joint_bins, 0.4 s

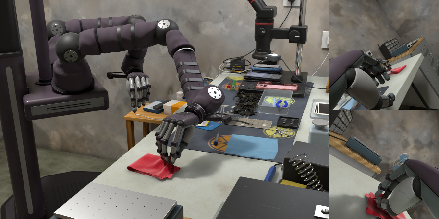R joints 12 72 -71 89 -30 51 129, 220 -792 38, -52 -35 -78, -67 -40 63, 0, tips 14 34 140, 22 44 142, 4 44 141, -13 42 136, -28 44 120. L joints -8 90 64 106 24 -12 -107, 225 -434 75, -17 -65 -74, 9 74 -67, 30, tips 15 -20 140, 21 -65 141, 4 -65 141, -13 -65 136, -27 -68 121. Torso joints 429. Camera -153 -1778 564, 32 88 -34, 94 -35 -3

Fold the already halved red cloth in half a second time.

122 114 123 139 129 123 119 0 128 128 128 128 128 128 128 128 128 128 128 128 128 128 128 128 128 128 128 128 128 128 66 128 128 128 128 128 128 128 128 128 128 128 128 128 128 128 128
